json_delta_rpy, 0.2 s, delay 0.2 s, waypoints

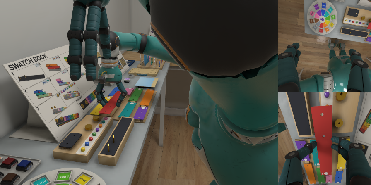R 448 -146 87, 1 -1 -100, 99 -11 1, 37, tips 0 -29 145, 12 25 146, -12 25 146. L 375 250 346, 0 0 -100, 0 -100 0, 126, tips 0 75 145, 12 -74 147, -12 -74 147. Base. Camera 265 622 431, 9 -93 -36, -100 -10 0

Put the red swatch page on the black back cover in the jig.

{"right": {"position": {"x": -6.4, "y": 92.6, "z": 7.7}, "rotation": {"roll": 0.5, "pitch": 0.3, "yaw": 0.1}, "grip": 0.17, "thumb": {"thumb_x": 0.0, "thumb_y": 14.0, "thumb_z": -4.0}, "index": {"index_x": 0.0, "index_y": -9.9, "index_z": -3.0}, "middle": {"middle_x": 0.0, "middle_y": -9.9, "middle_z": -3.0}}, "left": {"position": {"x": 0.4, "y": -0.3, "z": 0.0}, "rotation": {"roll": -0.1, "pitch": 0.0, "yaw": 0.0}}, "base": {"forward": -0.3, "left": -0.4, "turn_left": 0.0}}
